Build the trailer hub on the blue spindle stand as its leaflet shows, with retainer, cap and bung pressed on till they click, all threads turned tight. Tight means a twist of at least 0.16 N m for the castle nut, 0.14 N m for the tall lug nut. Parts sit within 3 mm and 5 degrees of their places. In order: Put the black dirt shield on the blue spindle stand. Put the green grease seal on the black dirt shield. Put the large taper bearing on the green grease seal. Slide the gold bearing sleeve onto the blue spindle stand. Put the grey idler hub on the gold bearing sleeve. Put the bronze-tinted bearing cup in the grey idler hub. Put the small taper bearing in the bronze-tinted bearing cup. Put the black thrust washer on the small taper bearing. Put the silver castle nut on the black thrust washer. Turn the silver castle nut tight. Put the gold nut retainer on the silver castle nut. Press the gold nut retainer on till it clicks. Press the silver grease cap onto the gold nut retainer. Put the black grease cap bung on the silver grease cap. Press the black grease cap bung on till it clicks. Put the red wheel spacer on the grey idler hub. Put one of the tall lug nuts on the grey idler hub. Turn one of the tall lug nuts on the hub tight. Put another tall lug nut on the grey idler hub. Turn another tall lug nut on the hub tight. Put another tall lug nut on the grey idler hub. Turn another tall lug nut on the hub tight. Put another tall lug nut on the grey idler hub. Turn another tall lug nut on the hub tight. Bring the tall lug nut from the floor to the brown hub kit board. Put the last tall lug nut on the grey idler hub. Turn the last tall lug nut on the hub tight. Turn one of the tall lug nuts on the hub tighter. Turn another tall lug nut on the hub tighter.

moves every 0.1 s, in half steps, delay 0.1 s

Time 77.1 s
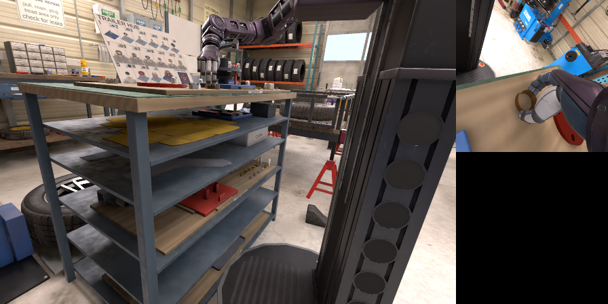C518 R488502431500600500496500400042t513512604i520566606m505566605r491533556l482533550e539450493

Rt500510499i499497499m500497499r500500498l501500498
Rt501514498i499495499m500496498r500500497
Rt501512498l501500498
Rt501512498i500493499m500494499r500500498l501500498
Rm500493499r500500498
Rr500500498l500500498
Rr500500498l500500498
hold
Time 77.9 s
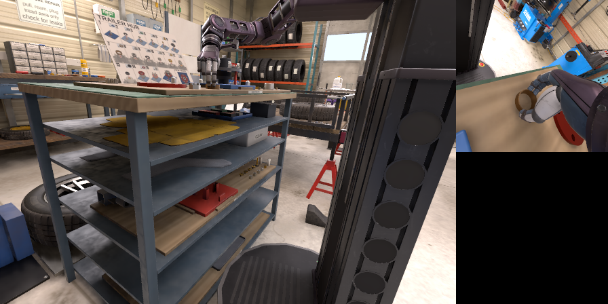C518 R488503431500600500496500400040t513513604i520566605m505565605r492533551l482533546e539450493

Rr500500498l500500498
hold
hold
hold
Rm500494499r500501499l500501499
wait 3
R502470511500504500500
R504442529500508500500r500501499l500501499
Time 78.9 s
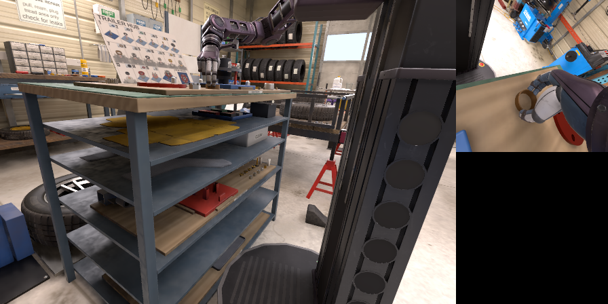C518 R488503431500600500496500400040t513513604i520566605m505565605r492534548l482534543e539450493

R507422561500516500500
R513424583500522500500
R514426597500526500500
R515428601500526500500r500501500
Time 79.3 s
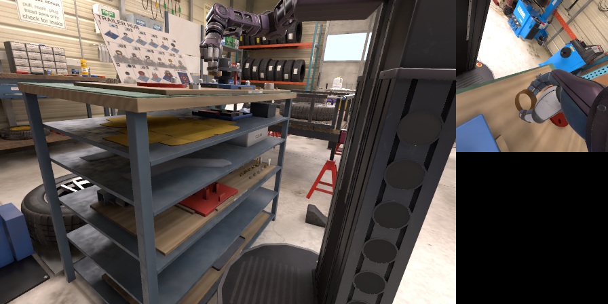C518 R489491440500600500486500401040t513513604i520566605m505565605r492535547l481535542e547443497

R513428601500526500500
R513428601500526500500
R513428599500526498500
R513430601500526498500
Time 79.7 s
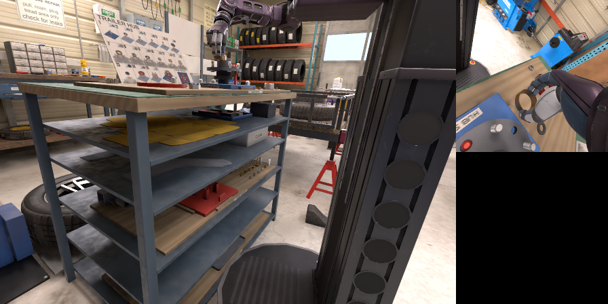C518 R492477460499600500470499405040t513513604i520566605m505565605r492536547l482535542e560434500

R513444603500528498500
R511466599500526500500
R508510565502518500500
R504546529
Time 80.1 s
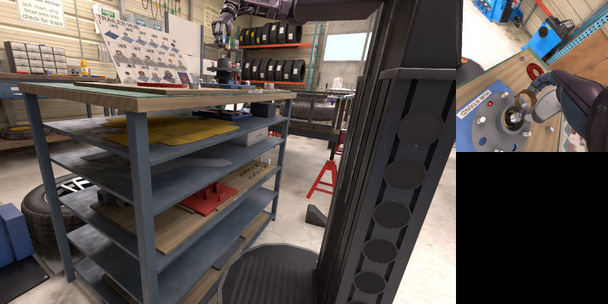C518 R495466480500600499453499412040t513513604i520566605m505565605r492536547l482535542e569429500

R501548504
hold
hold
hold
